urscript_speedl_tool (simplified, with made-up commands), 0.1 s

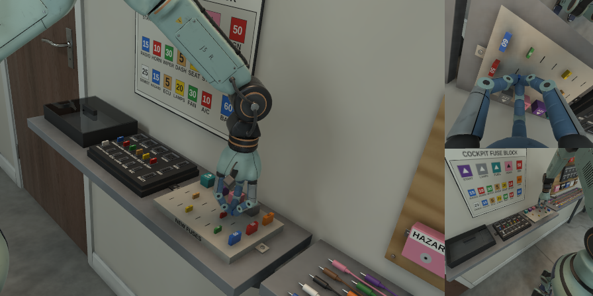R 78 495 719, 0 100 0, -70 0 71, 0, tips 0 -10 145, 4 5 145, -6 5 144. Base. Camera 552, 5 44 90, 99 -11 0

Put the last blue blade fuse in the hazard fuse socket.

speedl(in_tool([0.011, 0.150, -0.010, 0.00, 0.00, 0.00]), a=5)
rq_move(177)
set_thumb([0.000, 0.000, 0.000])
set_index([0.000, 0.000, 0.000])
set_middle([0.000, 0.000, 0.000])
set_base([0.000, 0.000, 0.00])
